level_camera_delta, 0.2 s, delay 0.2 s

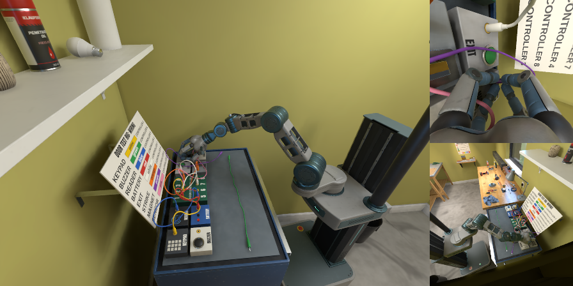R -191 646 856, -82 57 -7, -46 -58 67, 12, tips 0 -19 156, 13 0 157, 0 12 157, -18 0 158. Base. Camera 1676, -1 55 83, 100 1 0

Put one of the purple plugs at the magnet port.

R506498501500500498488t500500500i474500483m500474482r500500500 B500500500
